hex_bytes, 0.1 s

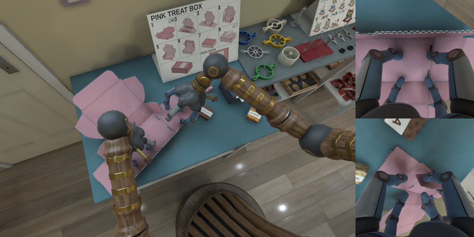R 2 713 315, -46 86 -21, -54 -46 -71, 60, tips 0 -40 179, 41 0 179, 0 40 179, -40 0 179. L -168 743 169, -1 100 1, 5 1 -100, 93, tips 0 55 178, 55 0 178, 0 -57 179, -58 -1 179. Base. Camera 763, 2 93 38, 100 -2 0

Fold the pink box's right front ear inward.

7AB84C85078889D82EB1A8008008007F37FA7F980080080080080080080080080080080080089C800800800800800800800800800800800800800800800
